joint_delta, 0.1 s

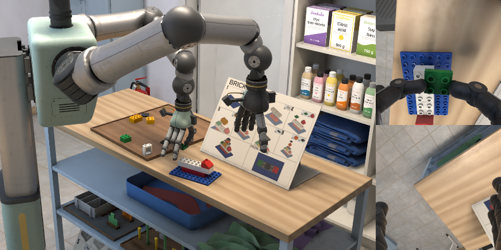R joints 132 40 -134 98 -71 29 51, 550 -303 1142, 0 0 -100, 0 100 0, 126, tips 0 -75 145, 23 74 147, 0 74 147, -23 74 147. L joints 93 25 -109 109 -72 -3 32, 451 89 941, -1 -1 -100, 79 62 -1, 25, tips 0 21 129, 23 -87 141, 0 -21 131, -23 -78 145. Torso joints 822. Base. Camera -65 -1720 1835, 26 88 -39, 96 -28 1

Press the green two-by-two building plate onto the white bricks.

L486465511481495496557486t500490495i500500500m500515492r500500500 B500500500
